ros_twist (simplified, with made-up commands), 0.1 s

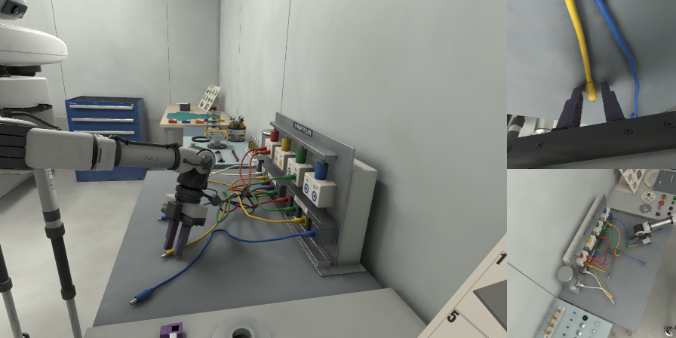R 675 -91 819, -19 -33 -93, 87 -49 0, 28. Base. Camera 926 -680 1240, -10 94 -32, 99 13 5

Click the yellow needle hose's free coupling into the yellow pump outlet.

twist: {linear: {x: 0.001, y: -0.004, z: -0.003}, angular: {x: 0.00, y: 0.00, z: 0.00}}
gripper: {position: 0.000}
cmd_vel: {linear: {x: 0.000, y: 0.000}, angular: {z: 0.00}}
